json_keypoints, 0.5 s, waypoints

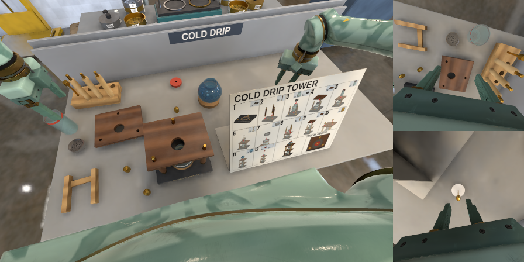R 513 -469 835, 0 0 -100, 59 81 1, 36. L 529 325 921, -1 -1 -100, 100 0 -1, 80. Base. Camera 152 -15 1294, 45 -11 -89, -24 -97 0
{"right": {"points": [512.4, -469.9, 955.2, 496.6, -492.0, 835.1, 529.3, -446.8, 835.4]}, "left": {"points": [530.5, 326.2, 1041.2, 579.6, 325.0, 920.8, 479.3, 325.2, 921.6]}, "base": [0.0, 0.0, 0.000]}

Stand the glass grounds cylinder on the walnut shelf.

{"right": {"points": [512.6, -470.0, 955.0, 496.7, -492.1, 834.9, 529.4, -446.9, 835.2]}, "left": {"points": [568.7, 417.1, 987.6, 618.2, 416.8, 867.3, 517.9, 416.8, 867.8]}, "base": [0.0, 0.1, 0.000]}
